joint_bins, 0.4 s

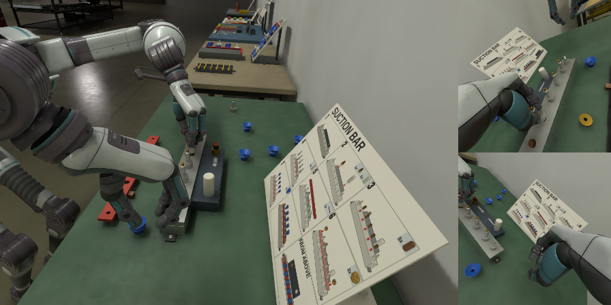R joints 134 48 -79 88 91 -69 5, 868 -207 183, 0 0 -100, 81 59 0, 18, tips 21 39 153, 34 77 154, 9 77 154. L joints 142 57 -98 115 75 -57 39, 758 168 102, 6 -3 -100, -91 42 -7, 0, tips 21 -45 152, 34 -69 155, 9 -63 154. Torso joints 273. Base. Camera 1069 -444 497, -25 80 -54, 94 33 5

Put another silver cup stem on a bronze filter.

128 128 128 128 128 128 128 39 128 128 128 128 128 128 128 128 128 125 128 127 129 124 130 130 0 128 128 128 128 128 128 128 128 128 128 128 128 128
